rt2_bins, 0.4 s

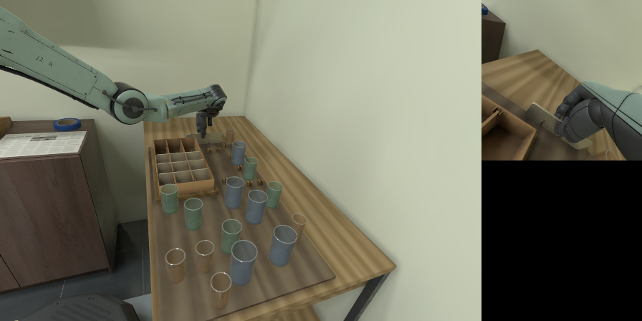R 776 -180 864, 6 5 -100, 80 60 8, 0, tips 19 46 148, 30 64 149, 8 64 149, -13 50 69. Base. Camera -159 -619 1331, 84 21 -50, 30 -95 10

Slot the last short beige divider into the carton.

0 128 128 141 128 128 128 254 128 128 128 128 128 128 128 128 128 128 130 126 128 128 128
